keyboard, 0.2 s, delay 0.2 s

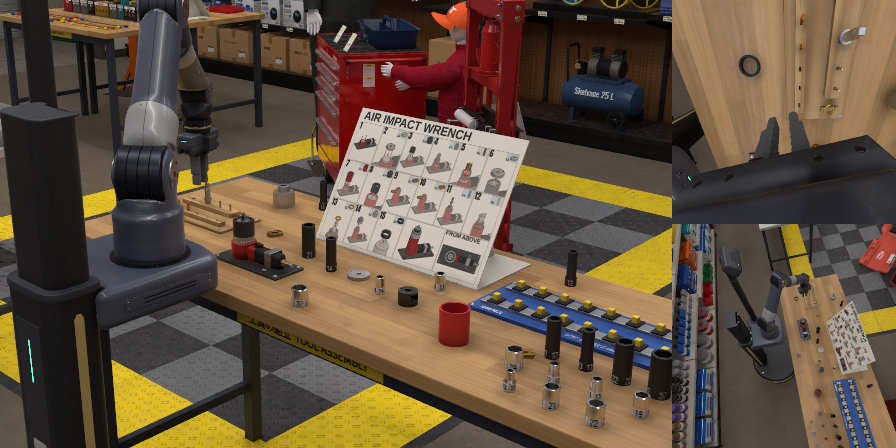R -335 700 2365, 1 100 0, 48 0 88, 17. Base. Camera 833, 0 33 95, 100 0 0

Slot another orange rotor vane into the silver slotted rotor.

> a14 f8 w28 e4
